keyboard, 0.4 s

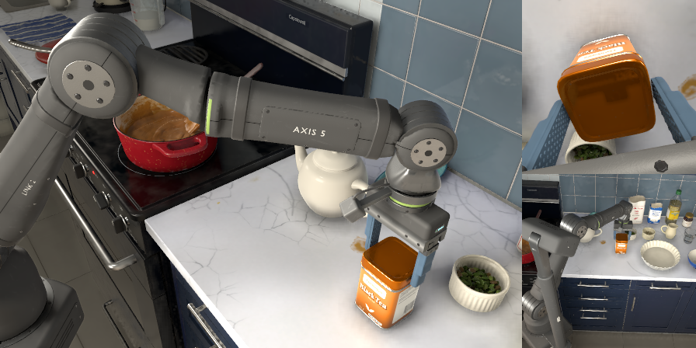R 201 560 523, 0 100 0, -60 0 80, 81. Camera 675, 0 60 80, 100 0 0

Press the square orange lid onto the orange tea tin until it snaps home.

> f3 z18
